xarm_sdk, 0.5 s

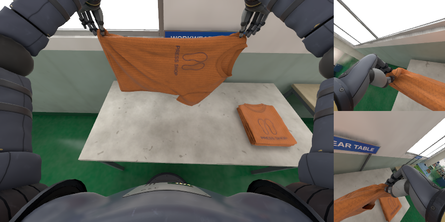R 697 -341 585, 10 -12 -99, 64 -75 16, 0, tips 13 36 125, 20 50 126, 3 52 127, -13 47 122, -28 49 109. L 713 304 585, 10 12 -99, -67 -72 -16, 0, tips 14 -35 124, 22 -49 125, 4 -49 126, -13 -47 122, -28 -90 109. Base. Head 0 55. Camera 122 0 793, 57 0 -82, 0 -100 0
right.set_servo_cartesian([696.8, -341.0, 585.3, 171.1, 0.1, 40.2])
right.set_gripper_position(0)
right.move_thumb(13.5, 36.0, 125.2)
right.move_index(20.2, 50.3, 125.6)
right.move_middle(3.3, 51.8, 126.6)
right.move_ring(-12.8, 46.8, 121.9)
right.move_little(-28.1, 48.5, 108.7)
left.set_servo_cartesian([712.7, 303.9, 584.7, -171.1, 0.2, -42.9])
left.set_gripper_position(0)
left.move_thumb(14.4, -35.1, 124.1)
left.move_index(22.4, -49.2, 125.4)
left.move_middle(3.5, -48.6, 126.4)
left.move_ring(-12.6, -47.2, 121.8)
left.move_little(-27.8, -90.3, 108.8)
base.move(0.0, 0.0, 0.0)
head.move(0.1, 55.0)

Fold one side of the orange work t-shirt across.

right.set_servo_cartesian([745.3, -342.6, 579.9, 163.2, 0.1, 45.9])
right.move_thumb(17.2, 57.6, 117.4)
right.move_index(19.6, 38.4, 120.7)
right.move_middle(4.0, 45.1, 123.0)
right.move_ring(-12.8, 46.7, 121.9)
right.move_little(-28.0, 48.5, 108.7)
left.set_servo_cartesian([761.0, 302.4, 580.5, -163.3, -0.2, -48.7])
left.move_thumb(17.2, -52.7, 118.1)
left.move_index(19.4, -38.2, 121.4)
left.move_middle(4.6, -42.2, 123.3)
left.move_ring(-12.5, -47.1, 121.5)
left.move_little(-27.3, -90.3, 108.9)
head.move(0.0, 55.0)
